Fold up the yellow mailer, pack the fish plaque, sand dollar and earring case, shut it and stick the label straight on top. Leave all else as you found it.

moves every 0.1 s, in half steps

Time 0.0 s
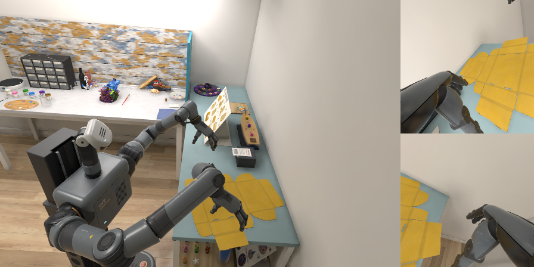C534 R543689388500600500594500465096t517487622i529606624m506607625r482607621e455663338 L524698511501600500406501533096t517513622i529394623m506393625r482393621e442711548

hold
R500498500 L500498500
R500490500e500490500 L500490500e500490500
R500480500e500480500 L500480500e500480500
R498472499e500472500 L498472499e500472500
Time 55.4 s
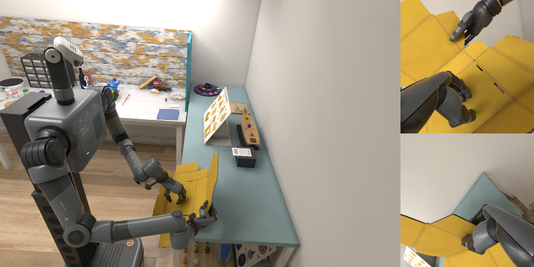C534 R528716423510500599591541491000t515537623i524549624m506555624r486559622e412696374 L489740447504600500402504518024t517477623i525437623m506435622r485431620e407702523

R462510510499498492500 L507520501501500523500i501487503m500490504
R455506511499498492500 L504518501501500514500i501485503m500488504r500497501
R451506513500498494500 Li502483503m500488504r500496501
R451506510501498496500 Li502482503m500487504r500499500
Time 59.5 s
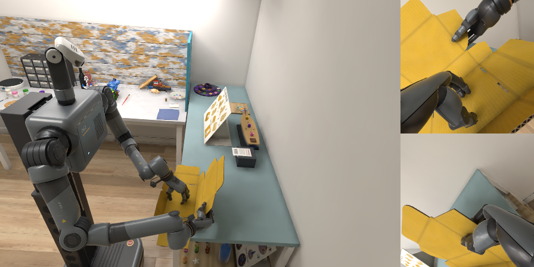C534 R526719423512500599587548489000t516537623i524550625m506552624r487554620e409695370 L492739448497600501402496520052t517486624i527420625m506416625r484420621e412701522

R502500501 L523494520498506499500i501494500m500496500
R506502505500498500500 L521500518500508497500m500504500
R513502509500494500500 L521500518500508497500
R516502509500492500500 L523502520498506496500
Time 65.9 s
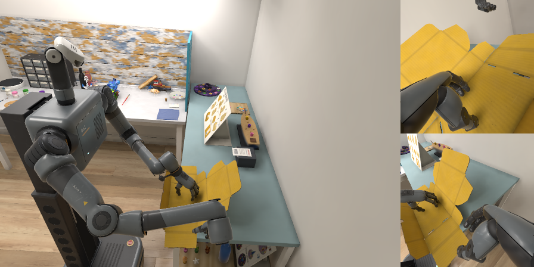C534 R519711387437573527574546549042t517518624i526576625m506576624r485576621e443662361 L503741456502600500405502531057t516489624i527415625m506416624r484414621e416699529

R491494492477472493500
R490492494478472494500
R491492495480472493500
R491494492478472492500
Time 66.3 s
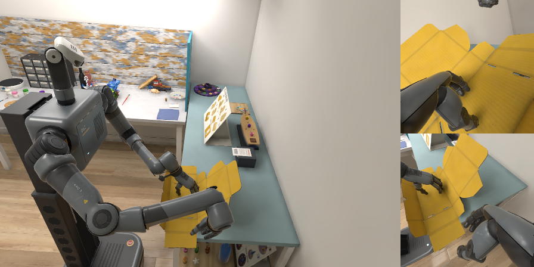C534 R516709385438578504567550555042t517518624i526576625m506576624r485576621e443660360 L503741456502600500405502531057t516489624i527415625m506416624r484414621e416699529

R491496492477472493500
R494498495484482497500
hold
R501500498500498500500
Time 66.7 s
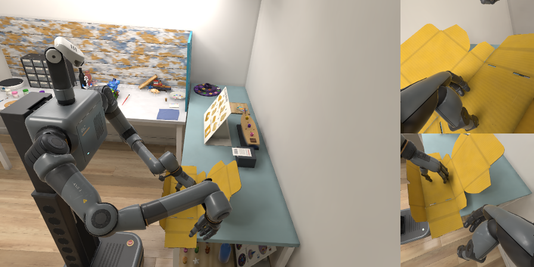C534 R515708383442580483560555558042t517518624i526576625m506576624r485576621e442659359 L503741456502600499405502531057t516489624i527415625m506416624r484414621e416699529

hold
Rt504502500i500504500m500497500r500498500
Rt516516500i501516500m500493502r501493502
Rt517524496m500486495r501486496
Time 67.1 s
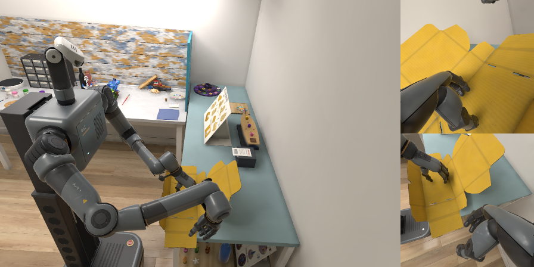C534 R515708383443580483560555558039t523522624i527582625m506573625r485573622e442659359 L503741456502600500405502531057t516489624i527415625m506416624r484414621e416699529

Rt515533487i502516499m500486495r501486496
Rt509532483i502516497m500486494r501486495
Rt505527485i502515497m500487493r501487494
Rt501517490i502515495m500487492r501487493
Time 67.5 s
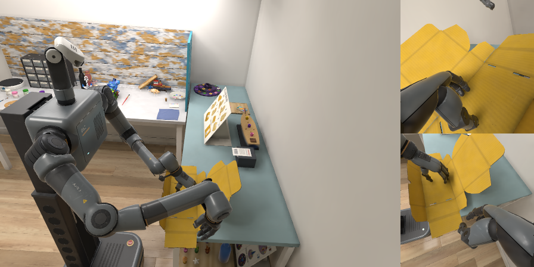C534 R515708383443580483560555558005t539558610i529602623m506557619r487556617e442659359 L503741456502600500405502531057t516489624i527415625m506416624r484414621e416699529

Ri502515494m500488491r501488492
Rt500504497i502515493m500489491r501489492
Ri502514492m500490490r501489491
Ri501511493m500491490r501490490
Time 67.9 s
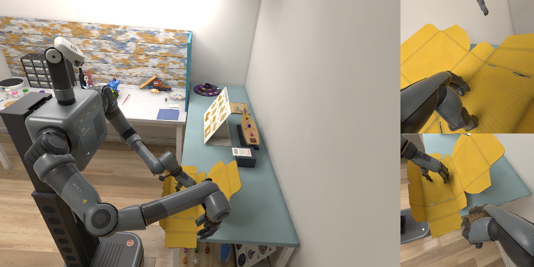C534 R515708383443580483560555558000t539570603i531623614m506539605r488538604e442659359 L503741456502600500405502531057t516489624i527415625m506416624r484414621e416699529

Ri501509493m500492489r501491490
Ri501508493m500493489r501492489
Ri501507493m500494489r500493489
Ri501508492m500496491r500494489
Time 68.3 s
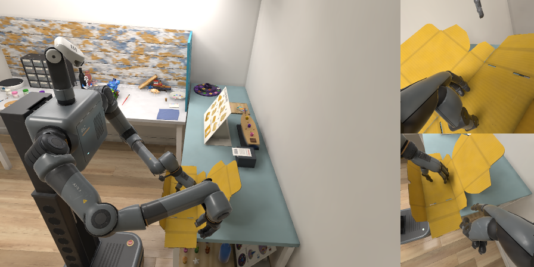C534 R515708383443580483560555558000t539571603i532635605m506529591r489527590e442659359 L503741456502600500405502531057t516489624i527415625m506416624r484414621e416699529

Ri501508492m500499493r500496491
R502504501i501506494m500500495r500499493
Rm500501496r500500495
Rm500501495r500501496
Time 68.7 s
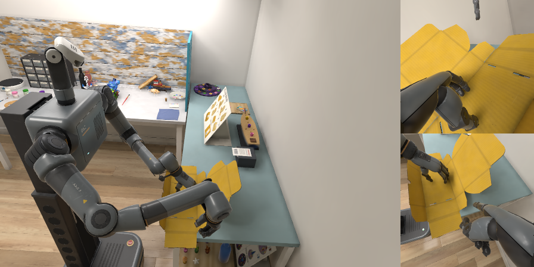C534 R514709383443580483560555558000t539571603i533643597m506528583r489524580e442659359 L503741456502600500405502531057t516489624i527415625m506416624r484414621e416699529

Ri500501499m500501496r500501496
Ri500501499m500502496r500501496
R506512505500498500500i500501498m500502496r500502496
R516546524501488498500m500502496r500502496
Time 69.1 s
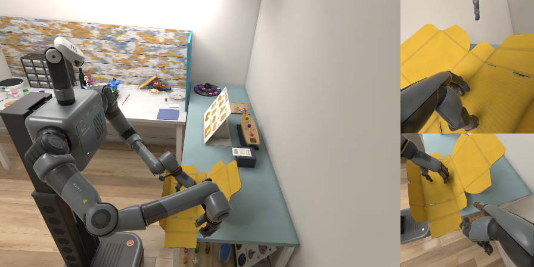C534 R515709383443580483560555559000t539571603i533644596m506530577r488525575e443660359 L503741456502600500405502531057t516489624i527415625m506416624r484414621e416699529

R521576540503482500500i500502498m500502496r500502496
R521586545503484500500i500503495m500502496r500502496
R515582540503488497500i500502497m500503497r500502496
R500576527i500498502m500503497r500502496
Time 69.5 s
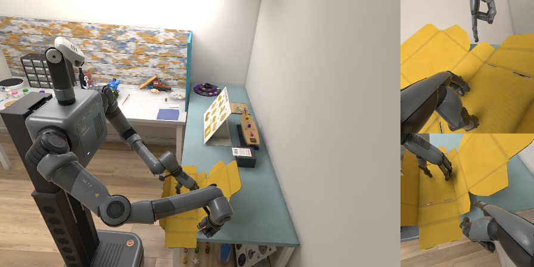C534 R519724391445581479553554566002t539571603i534645594m506533572r488528570e448663371 L503741456502600499405502531057t516489624i527415625m506416624r484414621e416699529

R484560512501498498500m500503497r500502497
R457522494501496498500m500503497r500503497
R437486487502496494500m500503497r500503497
R426474502503496487500m500503497r500503497e421522412
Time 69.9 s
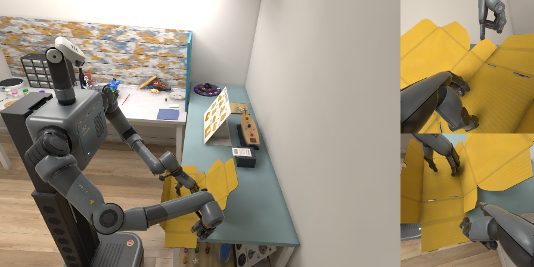C534 R510732392448582478552551568003t539571603i533643596m506538567r488532564e439669364 L503741456501600499405502531058t516490624i527415625m506416624r484414621e416699529

R429476523503498481500i500499501m500503497r500503497
R443486543503504476500i500499501r500503497
R460496558502510473500r500503497
R475504565501518474500r500503498
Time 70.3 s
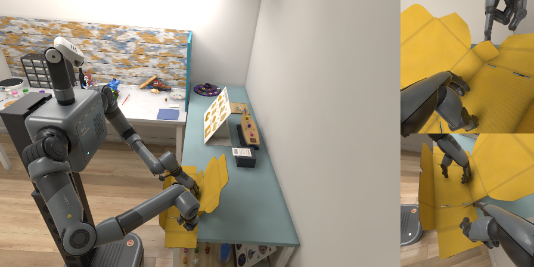C534 R498729400464591480563540567004t539571603i533641598m506541565r487536560e423674352 L503741456502600500405502531057t516489624i527415625m506416624r484414621e416699529

R483510568501524477500i500501500
R493518566503526481500
R503526564503528484500i500502498
R512538559502530486500i500502496
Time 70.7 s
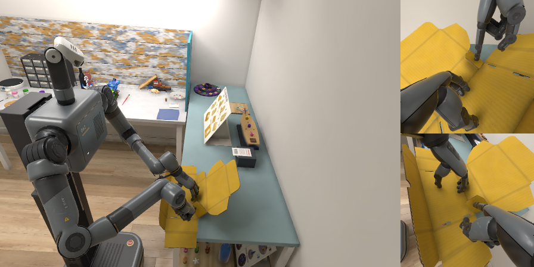C534 R497733415475596487580528553004t539571603i533642597m506541564r487538559e418681355 L503741456502600500405502531057t516489624i527415625m506416624r484414621e416699529

R514532542501522487500i501504494
R503502500500498500500i501504494
R489474458498478511500
R477468435497472513500i501504494
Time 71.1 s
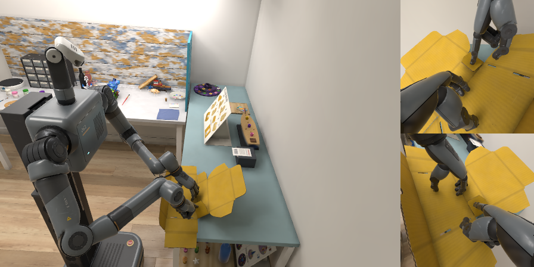C534 R497733416476596487582527551005t539571602i534644595m506541564r487538559e417682355 L503741456502600499405502531057t516489624i527415625m506416624r484414621e416699529

R465476427496478510500i501504494
R446486428496488505500i500503495
R429490430496496499500i500501498
R424486428497496497500i500500499
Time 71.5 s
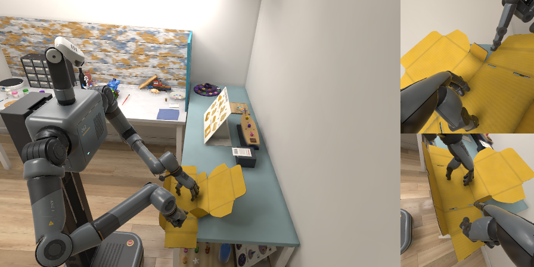C534 R487730403475595483575531558006t539571602i534646593m506541564r487538559e406675343 L503741456501600499405502531058t516489624i527415625m506416624r484414621e416699529

R426482430501492496500i500501499
R425486434504488495500
R421496441505482494500i500501498
R418520454505474494500i500499501
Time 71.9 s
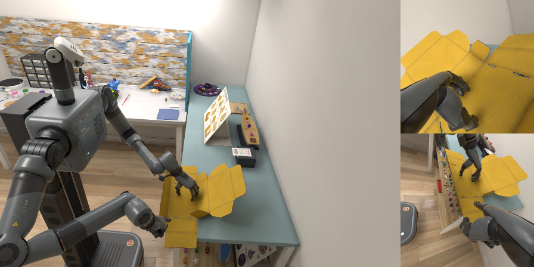C534 R467726387482597483571525566006t539571602i534645593m506541564r487538559e385662332 L503741456502600500405502531057t516489624i527415625m506416624r484414621e416699529

R426544475505474497500i500497503
R462560507504482498500
R502560528501490498500
R537544530
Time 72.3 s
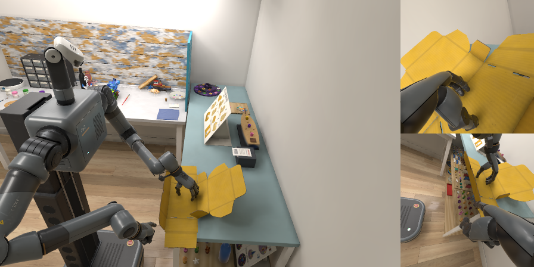C534 R458737387487598483561521576004t539571602i533643596m506541564r487538559e377661332 L503741456502600500405502531057t516489624i527415625m506415624r484414621e416699529

R558522519499496502500
R570496511496490505500
R574476512492482506500
R574468522488478508500i500501500
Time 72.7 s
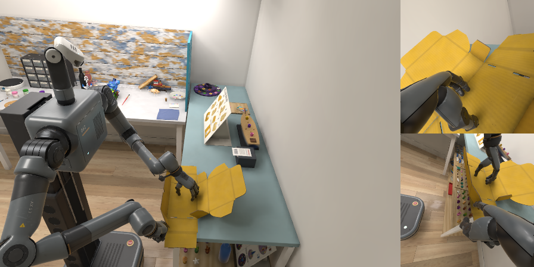C534 R472738390486597479554525580004t539571602i533642597m506541564r487538559e392668336 L503741456502600500405502531057t516489624i527415625m506416624r484414621e416699529

R567470532485474508500i500501500
R558476537486470507500i500501499
R548482537489468506500i500501498
R538488536492466503500i501504494
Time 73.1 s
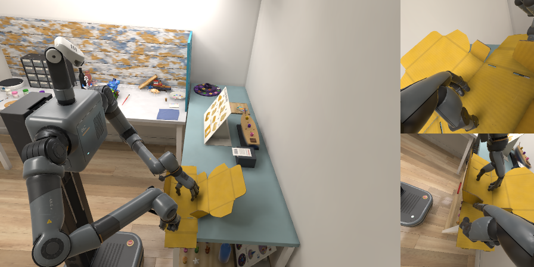C534 R484733395486593467536536586004t539571602i533642598m506541564r487538559e412670342 L503741456502600500405502531057t516489624i527415625m506416624r484414621e416699529

R531496538494466500500i501505494
R523502544497466500500
R507506549500470500500i501504494
R479514554500482500500i501504494
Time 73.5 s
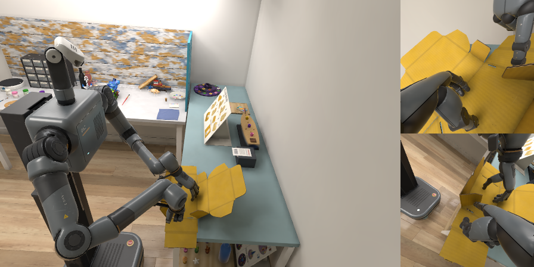C534 R489732405495592461510539591006t539571602i534645595m506541564r487538559e422671349 L503741456502600500405502531058t516489624i527415625m506416624r484414621e416699529

R461518548500492500500i501504494
R471512527
Ri501504494
Ri501504494
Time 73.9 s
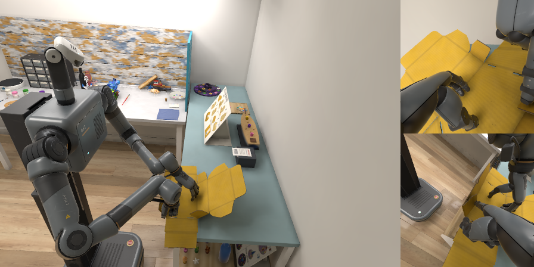C534 R484734412497592461507539592007t539571602i534647591m506541564r487538559e421674350 L503741456502600499405502531057t516489624i527415625m506415624r484414621e416699529

hold
R503500500i500501499
Ri500498503
R509498492i499495507
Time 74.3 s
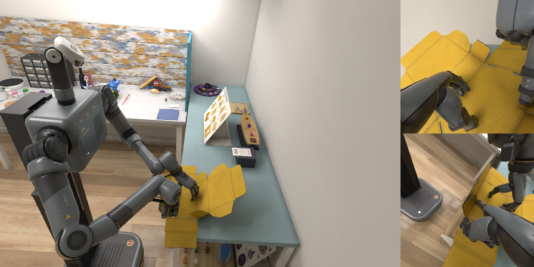C534 R484734412497592461507539592008t539571602i534649587m506541564r487538559e421674350 L503741456502600500405502531058t516489624i527415625m506416624r484414621e416699529

R531490471500504500500i499491511
R541480456500510500500i499490512
R524466460506518500500i499492509
R501458474513526498500i500500501 L493506502
